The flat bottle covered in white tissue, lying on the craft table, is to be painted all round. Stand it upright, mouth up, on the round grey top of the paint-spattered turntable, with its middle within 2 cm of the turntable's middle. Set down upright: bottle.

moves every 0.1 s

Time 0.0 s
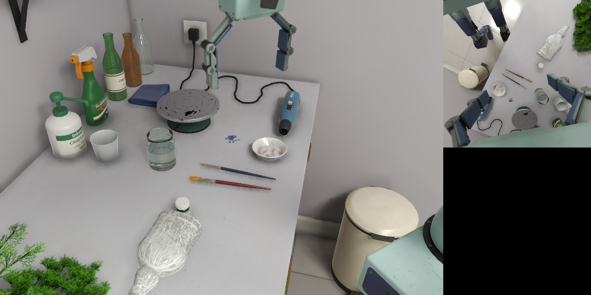C536 R514584424500600500413500450138e585503374

hold
R497501497500501500500
R491504491500503500500
R483508482501506500500
R476513474502511501500
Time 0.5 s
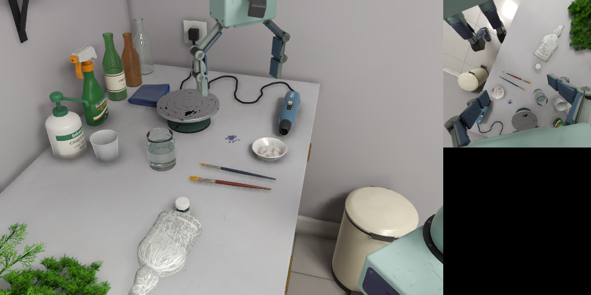C536 R509587418500600501410500456138e584503374

R470518469502514501500
R468521467502516501500
R467525466503516501500
R469526466503516501500
R469529467502517501500
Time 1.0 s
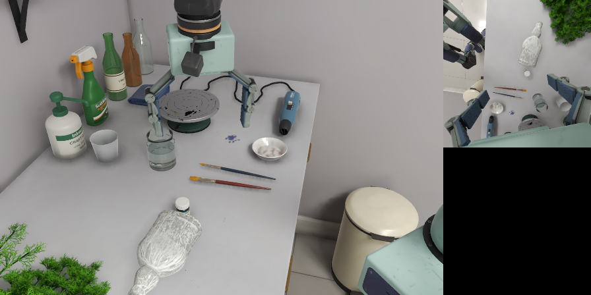C536 R492599400500600506401501485138e574505374

R471531469502517501500
R472534470503516501500
R473535472503516500500
R476538476502516500500
R478543478502516501500
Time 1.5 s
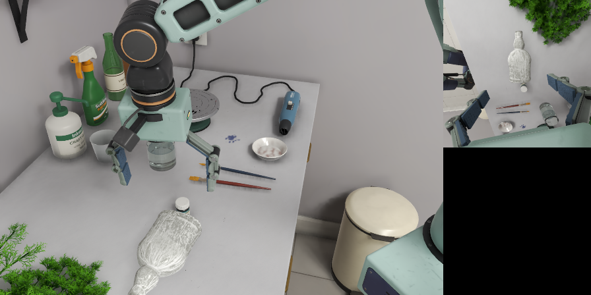C536 R478619386503599511401501516138e557513372

R484542482503515501500
R489539488502513500500
R494531495501510500500
R498522499501506501500
R500512500
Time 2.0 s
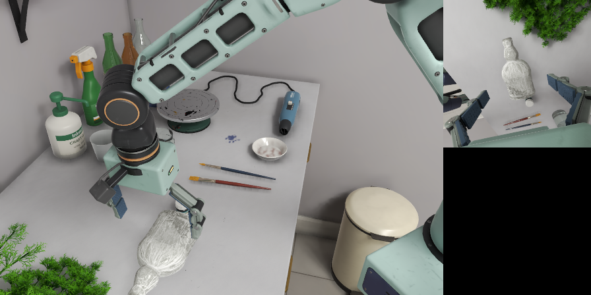C536 R473636381505599513406500534138e544521369

hold
R500500500500500500500
hold
R500500500
R500505501
R500513502
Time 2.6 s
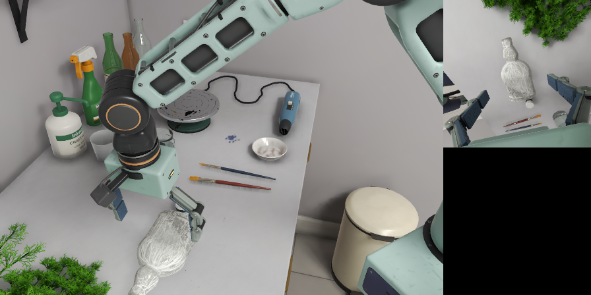C536 R473637381505599513406500534138e544522369

R501524503
R502534504
R502535505
R501530504
R501521503
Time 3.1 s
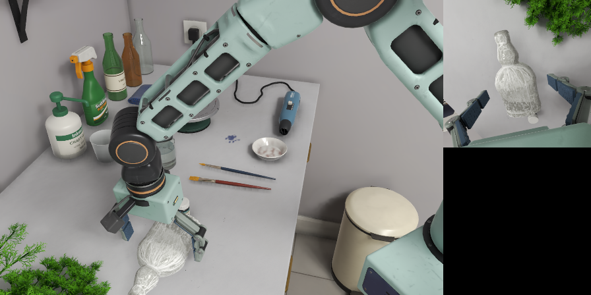C536 R474653383505599513406500534138e537528370

R501514502
R501507501
hold
R500500500
R499500500500500500460
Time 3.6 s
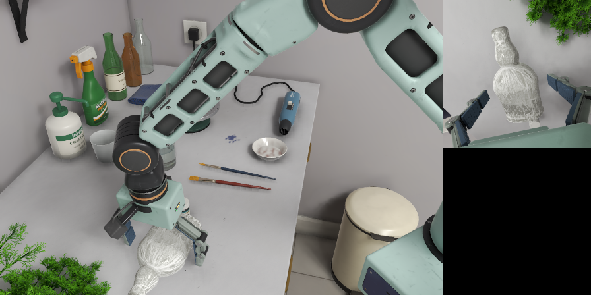C536 R474656384505599513406500534138e536529370

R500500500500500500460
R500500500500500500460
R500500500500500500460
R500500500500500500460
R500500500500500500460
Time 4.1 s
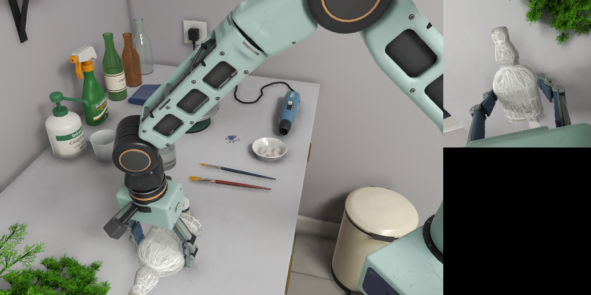C536 R474656384505599513406500534093e536529370

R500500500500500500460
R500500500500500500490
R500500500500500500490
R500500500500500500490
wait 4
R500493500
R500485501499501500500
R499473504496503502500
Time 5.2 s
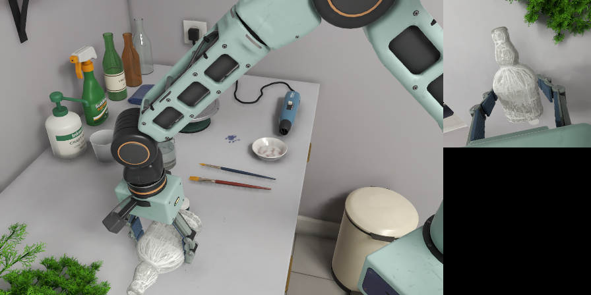C536 R474652384505599512406500535094e537528370

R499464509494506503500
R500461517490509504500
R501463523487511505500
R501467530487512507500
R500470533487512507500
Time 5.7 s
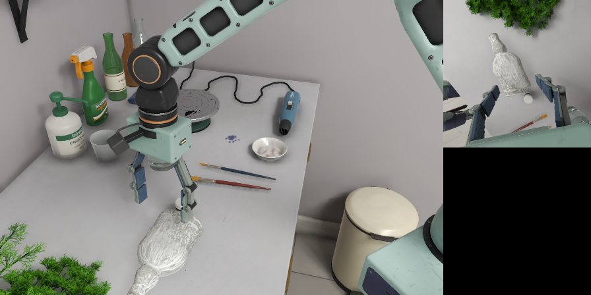C536 R474633395495600492414500551094e549520381

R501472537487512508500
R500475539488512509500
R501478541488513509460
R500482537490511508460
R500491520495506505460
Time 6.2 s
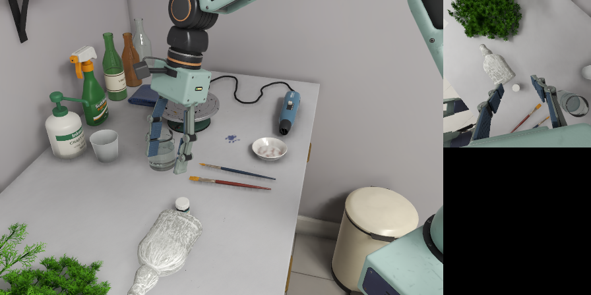C536 R474621415477594475427500568067e559518394

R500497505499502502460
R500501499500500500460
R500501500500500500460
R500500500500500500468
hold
